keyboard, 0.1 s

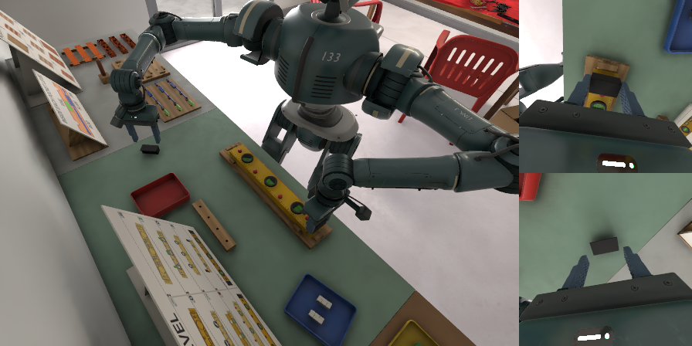R -341 645 660, 0 100 -1, -100 0 4, 63. L 185 640 361, 1 100 0, -78 1 -63, 51. Base. Camera 707, 4 77 63, 100 -5 0

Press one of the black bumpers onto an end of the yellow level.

L> f4 x8
